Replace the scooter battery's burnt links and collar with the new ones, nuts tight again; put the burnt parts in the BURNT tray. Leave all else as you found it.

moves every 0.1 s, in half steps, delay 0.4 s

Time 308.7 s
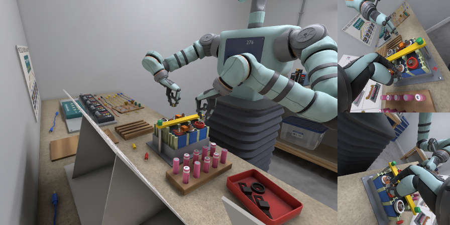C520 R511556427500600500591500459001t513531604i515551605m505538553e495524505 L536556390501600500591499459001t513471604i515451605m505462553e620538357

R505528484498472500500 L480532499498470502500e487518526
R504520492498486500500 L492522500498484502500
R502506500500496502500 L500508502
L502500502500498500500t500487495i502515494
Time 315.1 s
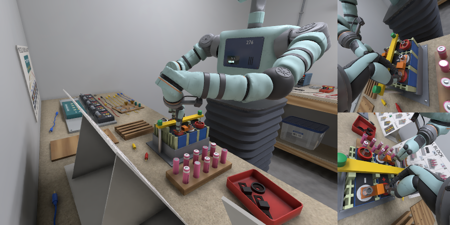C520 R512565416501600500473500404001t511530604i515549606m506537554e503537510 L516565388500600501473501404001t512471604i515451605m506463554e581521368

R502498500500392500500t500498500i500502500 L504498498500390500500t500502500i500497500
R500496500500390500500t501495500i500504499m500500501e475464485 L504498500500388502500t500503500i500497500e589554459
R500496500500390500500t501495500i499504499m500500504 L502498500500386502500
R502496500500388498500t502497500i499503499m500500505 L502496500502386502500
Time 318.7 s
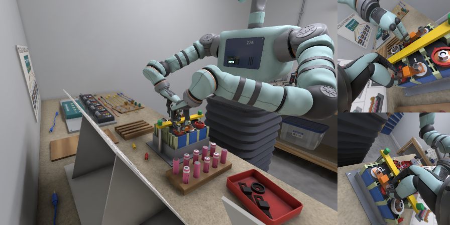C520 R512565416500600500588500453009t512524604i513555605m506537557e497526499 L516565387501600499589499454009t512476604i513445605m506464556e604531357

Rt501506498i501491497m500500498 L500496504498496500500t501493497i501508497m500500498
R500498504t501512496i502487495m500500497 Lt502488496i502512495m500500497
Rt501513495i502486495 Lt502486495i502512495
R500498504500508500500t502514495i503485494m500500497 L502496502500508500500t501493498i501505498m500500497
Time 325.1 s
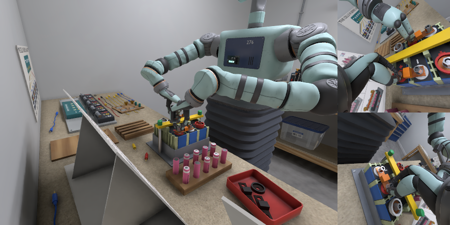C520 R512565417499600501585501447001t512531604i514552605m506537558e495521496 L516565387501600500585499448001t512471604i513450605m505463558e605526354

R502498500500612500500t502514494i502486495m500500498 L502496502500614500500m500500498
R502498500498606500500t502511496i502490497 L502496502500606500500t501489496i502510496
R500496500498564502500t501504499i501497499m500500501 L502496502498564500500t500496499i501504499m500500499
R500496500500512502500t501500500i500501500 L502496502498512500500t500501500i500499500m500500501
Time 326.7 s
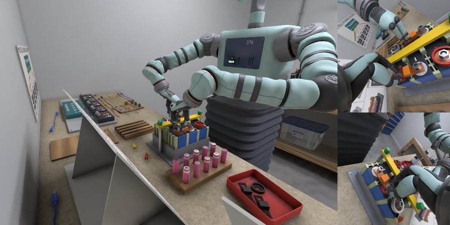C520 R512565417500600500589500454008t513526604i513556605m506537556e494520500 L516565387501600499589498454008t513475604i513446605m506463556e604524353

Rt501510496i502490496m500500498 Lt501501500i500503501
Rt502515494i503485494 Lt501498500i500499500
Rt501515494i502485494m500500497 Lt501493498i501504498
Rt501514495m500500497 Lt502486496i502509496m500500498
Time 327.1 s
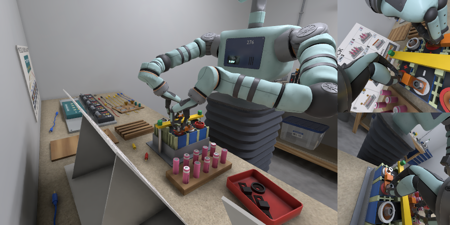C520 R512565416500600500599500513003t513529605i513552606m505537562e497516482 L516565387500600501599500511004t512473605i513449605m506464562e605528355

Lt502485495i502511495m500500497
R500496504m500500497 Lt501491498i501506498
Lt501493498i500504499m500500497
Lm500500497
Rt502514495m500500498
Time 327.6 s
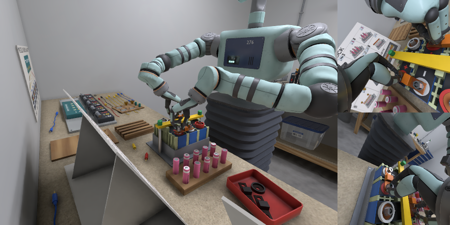C520 R512565416500600500599500513001t513530604i513551605m505537559e498516482 L516565387500600500599500512002t512472604i514451605m506464561e605529355

Lm500500497
R502494502500526500500 L500498504498526500500
R502494502500572502500m500500498 L500500506498572498500
R502496502500602502500 L502498504500602498500t501492498i501506498m500499498
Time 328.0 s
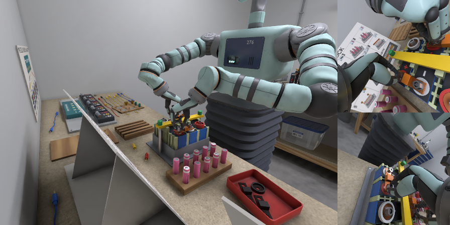C520 R512565416500600500599500513001t512530604i513551605m505537556e497516482 L516565387500600500599500512002t512472604i513450605m506463557e605529355

R500496504498610500500 L500496504502610500500t501491497i501507497e482478497
R500496504498612498500 L500498502502612500500t502490497i502510497
R500496502498612500500 L500498502500612500500t502488496i502510496m500500499
R500496502498612500500e500508556 L500496504500612502500t501486495i502512495
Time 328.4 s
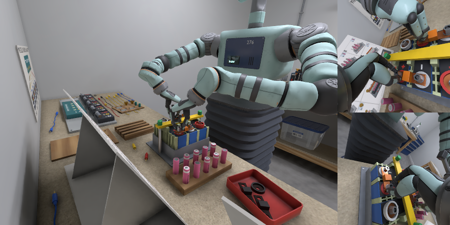C520 R512565416499600501599501487001t512530604i513550605m505537555e496517488 L516565387501600499599499486002t512472604i513450605m506463555e606526353

R502496502498610500500 L502496504502612500500t501485495i502514495
R502496502500612500500 L502496504500614500500i502513495
R502496502500614500500e519542485 L502496504500614500500
R502494502498588500500t501507498i501493498 L502496504500586500500t500493498i501507498
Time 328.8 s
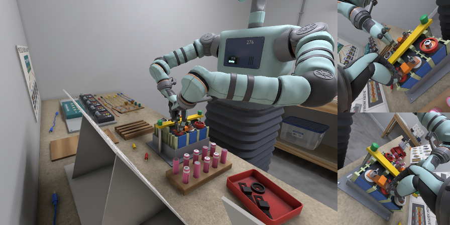C520 R512565417499600501546501411001t513530604i513551605m505537554e493520507 L516565387501600499546499411002t513471604i514450605m506462553e598521355

R500494500496540502500t501500500i500499500 L502496502498540500500t500501500i500500499
R502496500500482502500t500499500i500501500 L504496502496484500500i500499500
R502498500502428500500t500499500i500502500 L504498502496428498500t499502500i500499500
R502498500502398500500t500498500i500502500 L504498500498398498500i500498500
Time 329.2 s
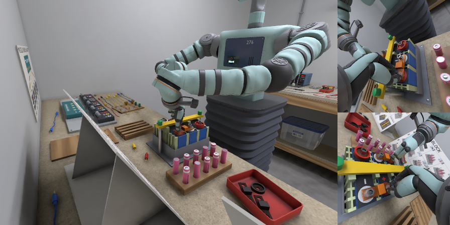C520 R512565417501600501466501406001t512530604i513551605m505537554e496526510 L516565388500600501465501406002t513471604i513451605m506463553e579515368

R502496500500388500500t500497500i500502500 L504498498500388500500t500502500i500497500
R500494500498388498500i500502500e491476474 L504498498500386502500i500498500
R500494498498388498500 L504498500500388502500
R502496500500388498500t500499500 L504498500500388502500m500500501e565512470
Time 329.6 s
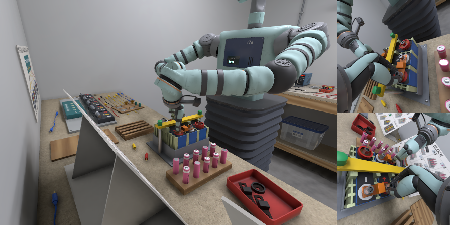C520 R512565417500600501491501400004t513528604i513553605m505537554e495525510 L516565388501600499490499400005t513474604i513449605m506463553e580516366

R502496500500388498500t500498500m500499504 L504498502500388502500t500501500i500499500m500501504
R502496498500388500500t500505500i500495500m500499509 L504496502500388502500t500495500i500502501m499501509
R502496500500388500500t500505500m500500508 L502496502500388502500e503526514
R502496500500414500500i500495500 L500496502500414504500t500495500i500504500
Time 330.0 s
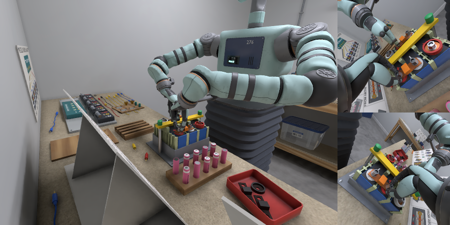C520 R512565417499600501569501428008t513526604i513555605m505537554e493519506 L516565388502600499569498428008t513476604i513447605m506463553e599521354

R502496502500460502500t500501500i500498500 L500496502500460504500t501498499
Rt501506498i501493498 L502498504t502491497i501508497m500500499
Rt501512495i502488495m500500497 Lt502486495i502512495m500500497
R500498504500524500500t502516494i503485494 L500496504500524498500t501492497i501507497
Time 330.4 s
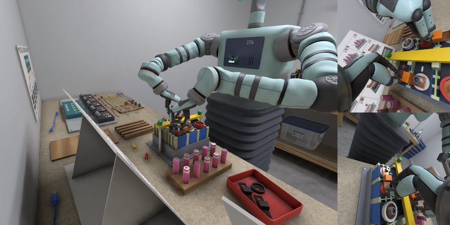C520 R512565416501600500600499503004t513528605i513552606m505536561e496515486 L516565388501600500600499502004t512473605i513448606m505464561e605524353

R500498502500570500500 L500496504500570498500t501494498i501505498m500500497
R500498504500602500500t502516495i502486495m500500497 L502498504500602500500m500500497
R500498504500612500500 L500496502500612500500t501493498e480478497
R500498504500614500500m500500497 L500496502500612500500t501492498i501508498m500500497
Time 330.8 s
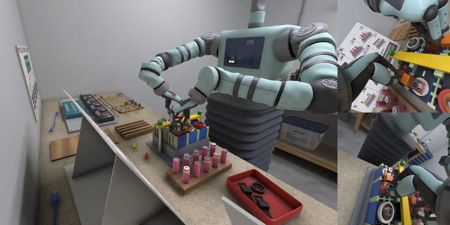C520 R512565416500600500599500510001t512529604i513550605m505537561e497514482 L516565388500600500600500510002t512472604i513451605m505464560e605526354

R500498504498614500500t503515494 L500496502500614500500t501490497i501509497
R500498502498614500500e498504558 L500496502502614500500t501488496i501511496m500500498
R500498502498612500500i503485494m500500498 L500496504502614500500t501487496i502512496m500500498
R502498502498612500500 L502496504500614500500t501485495i502514495
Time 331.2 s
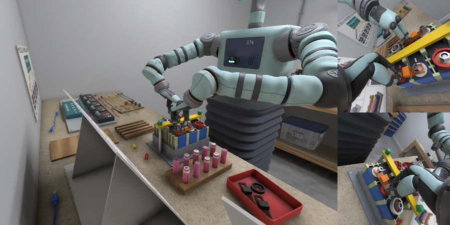C520 R512565416499600501579501439001t512530604i513550605m505537557e493518498 L516566387501600499579498439002t512472604i513450605m505463557e604521351

R502498502498612500500e519544485 L502496504500612500500m500499498
R502496502498588500500t501508498i500492498 L502496504500586500500t500493498i501507498m500499500
R502496502498540500500t501500500i499500500m500500501 L502496502498540500500t500501500i500500499m500500501
R502498500500482502500t500499500i499501500 L504496502496484500500i500499500
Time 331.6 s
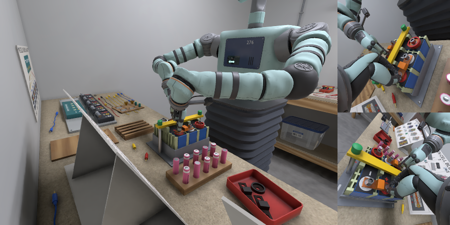C520 R512565417499600501505501400001t512530604i514550605m505537555e493518511 L516565388500600500505500400002t513471604i513451605m505463554e589518359

R502498500502428500500t500499500i499502500 L504498502496430498500t499502500i500498500
R502498500502398500500t500498500i500502500 L504498498498398498500t500502500i500498500
R502496500500388500500t500497500i500502500 L504498498500388500500i500497500
R502494498498388498500t500497500i500503500e493478474 L504498498500388502500t500501500i500498500
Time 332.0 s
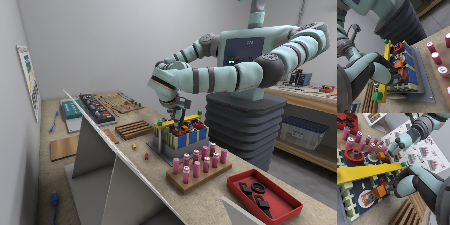C520 R512565417500600500459500409003t512529604i513551605m505537555e496525508 L516565388500600501459501409004t514473604i513450605m505463554e575513371

R502494498498388498500 L506498498500388502500
R502494500498388498500t500498500 L504498500500388502500
R502496500500388498500t501498500i500500499m500499503 L504498502500388502500t500501500i500499500m500501503e543502478
R502496500500386500500t501505500i500494500m500500507 L504498504500388502500t500495500i500503500m500500508
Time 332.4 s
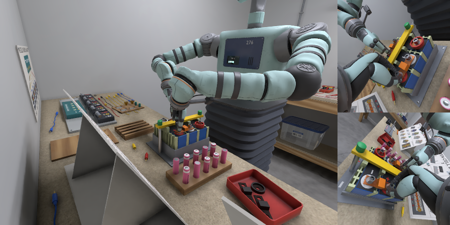C520 R512565417499600501523502403006t512527604i513554606m505537555e492517510 L516565388501600499523499403007t513475604i513448605m505463555e590518358

R502496498500386500500t501504500i500495500 L502498502500388502500
R502496500500414500500t500504500 L500496500500414502500
R502496502500462502500t500501500 L500494502500460502500t501499500i500499500
Rt500505499i501493498m500500499 Lt501493498i500504499m500500499
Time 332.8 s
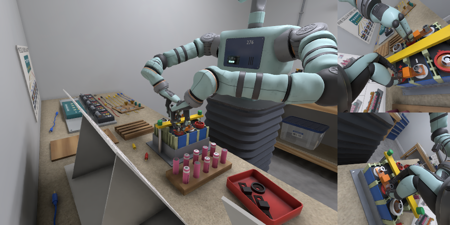C520 R512565417500600500593500464009t512524604i513556605m505536557e493516497 L516566388501600499593498464007t513475604i513446605m505464556e604519351

R500498504500498502500t501511496i502487495m500500497 L500498504498498500500t502487496i501510497m500500497
R500498504500524500500t502515494i503484494 L500498504498524500500t502484494i502514495
R500498502502572500500m500500497 L502498504500572498500m500500497
R500498502500602500500t502515495m500500497 L500498502500602498500t502489496i502509497m500500497e501472486
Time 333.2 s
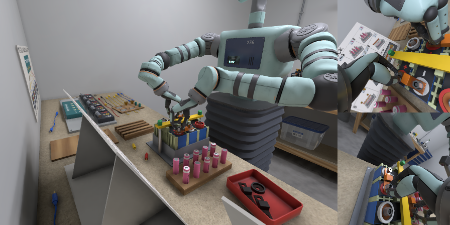C520 R512565416500600500599500513004t513528604i513552606m505537562e496513482 L516565387500600500599500512004t512473605i513449605m505463562e604523352

R498496504500612500500t503515495 L500496502500610500500t502491498i501508498
R498496506500614500500m500500497 L500496502502612500500t502489497i502509497m500500497
R500498504498614500500 L500498502502612500500t501487496i501511496
R500498504498614500500e496498556 L500496504502614500500t501486495i502513495m500500498
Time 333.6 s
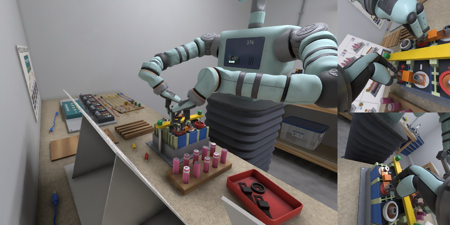C520 R512565416500600501597501478001t512529604i514549605m505537559e495514488 L517566388501600499597499477001t512471604i513450605m505463559e605520351

R502498504498612500500m500500498 L500496504500614500500t501485494i502514494m500500498
R504498504498612500500 L500498504500614500500m500500498
R504498502498614500500 L502496504500614500500m500500498
R502496502496588500500t502507498i500492498 L502496504498586500500t500492498i501507498m500500499
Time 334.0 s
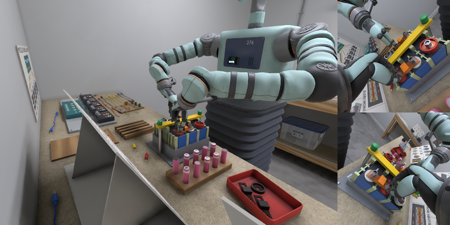C520 R511565417499600501546502411001t512530604i514550605m506537556e491515506 L516566387501600500546499411002t513471604i513450605m505463556e598517353

R502496502496540502500t501500500i500500501m500500501 L502496502498540500500t499500500i500500501m500500501
R504498500500484502500t500499500i500501500 L504496502498484500500t499501500i500499500
R504498500502430500500t500499500i501501500 L504498502496428498500t499501500i500498500
R502498500500398500500t500498500i500501499e485460519 L504498500498398498500t500501500i500497500
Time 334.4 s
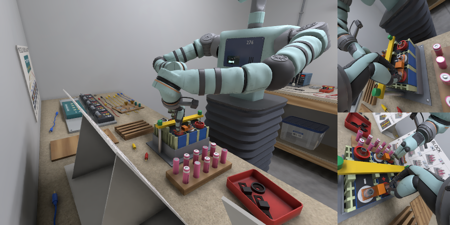C520 R512565417501600501466501406001t512530604i514550605m506537554e493519509 L516566388500600501465501406002t513471604i513451604m505463554e578513367

R500496500498388500500t500497500i500502499 L504498498500390500500t500502500i500497500
R500494500498388500500t500497500i500502499e493478474 L504498498500388502500
R502494498500388498500 L504498500498386502500
R504494498500388498500 L504496500500386502500
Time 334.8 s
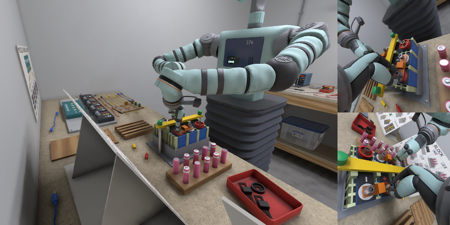C520 R512565417500600501491501400004t512528604i514553606m506537555e493518510 L516565388501600499491499400005t513474605i513449605m505463555e580514365

R504496500500388498500t500498500m500500503 L504496500500388502500t500501499i499499500m500501503e543494476
R502496500500388500500t501504500i499497500m500499507 L504498502500390502500t500494500i500503501m500501508
R502496500500388500500t501504500 L502498502502388502500m500500507
R502496500500414500500 L500496502500414502500t500495500i500505500
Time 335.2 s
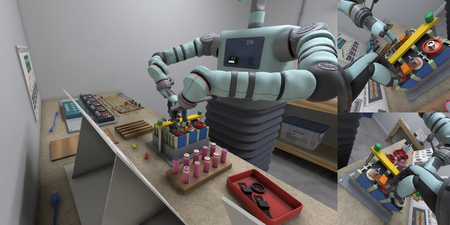C520 R511565417499600501570501428008t512526604i514555605m506537555e491513505 L516566388501600498570498428008t513476605i513447605m505463555e599517352

R500496500500458500500t500503500i499497500 L500494502498458502500t501498499i500503499
R500498504t500498500i500496500 Lt501492497i501507497m500500499
Rt500502499i500497499 Lt502486495i502512495m500500497
Rt501508497i501492497m500501498 L500498502500500500500t502483494i502514494
